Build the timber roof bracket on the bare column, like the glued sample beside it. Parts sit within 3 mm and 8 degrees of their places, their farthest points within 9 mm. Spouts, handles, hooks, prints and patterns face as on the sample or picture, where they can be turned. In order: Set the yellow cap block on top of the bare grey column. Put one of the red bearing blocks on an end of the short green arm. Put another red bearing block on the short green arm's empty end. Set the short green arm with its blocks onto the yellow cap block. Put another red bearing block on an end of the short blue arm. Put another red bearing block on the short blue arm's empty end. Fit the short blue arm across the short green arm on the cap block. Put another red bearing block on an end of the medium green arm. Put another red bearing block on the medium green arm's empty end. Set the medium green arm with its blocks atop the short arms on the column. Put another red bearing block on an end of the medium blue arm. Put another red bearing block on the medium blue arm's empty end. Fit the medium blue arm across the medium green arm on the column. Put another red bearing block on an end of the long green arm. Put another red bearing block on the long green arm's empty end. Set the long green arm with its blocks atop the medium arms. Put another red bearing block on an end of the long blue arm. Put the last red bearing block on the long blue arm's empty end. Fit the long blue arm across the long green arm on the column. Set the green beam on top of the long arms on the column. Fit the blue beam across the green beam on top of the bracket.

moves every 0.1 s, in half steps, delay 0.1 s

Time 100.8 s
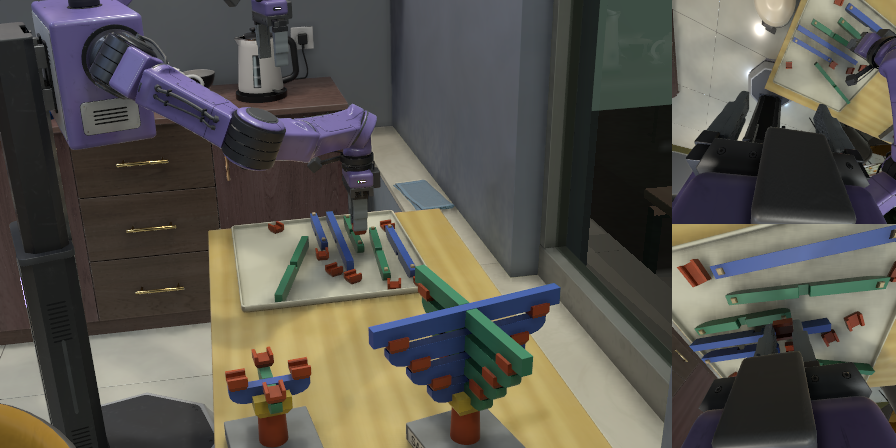C523 R508677666500600500516500401026e463605597 L465596710500600500540500409094e405532768

R500532502
R500524502
R500520502
R500518502e497514505
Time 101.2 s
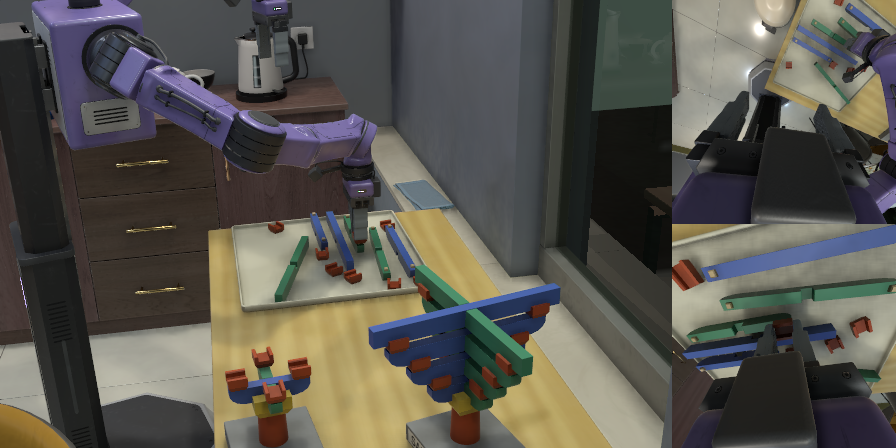C523 R508682666500600500516500401026e463607598 L465596710500600500540500409094e405533768

R499516504
R500508502
R498502502
R498500502
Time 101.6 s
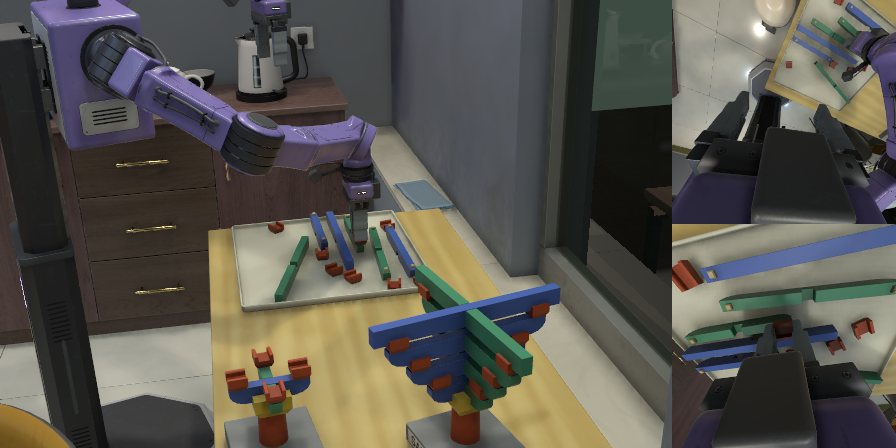C523 R508683667501600500515500401026e463608599 L464596710500600500540500409094e405533768

hold
hold
hold
R500500500500500500510
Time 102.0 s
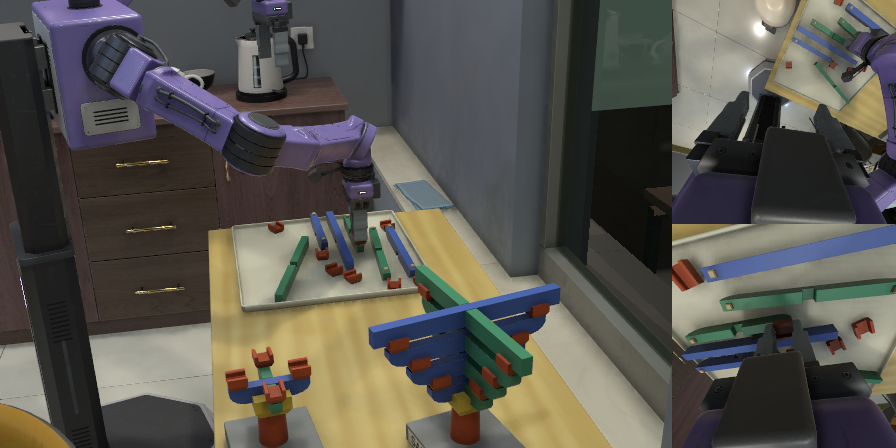C523 R508683667500600500516500401026e463608599 L465596710500600500540500409094e405533768

R500500500500500500509
hold
hold
R500496500
R497480495500498500500
